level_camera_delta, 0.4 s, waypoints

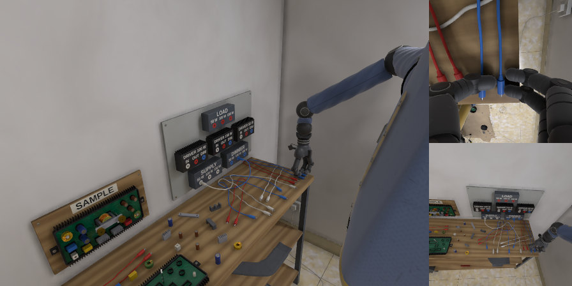R 434 745 1206, -1 100 -10, 78 7 63, 13, tips 0 -18 158, 15 17 160, -15 17 160. Base. Camera 750, -2 40 92, 100 6 0

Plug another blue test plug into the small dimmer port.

R500501499500500500491t500503501i500493500m500495500
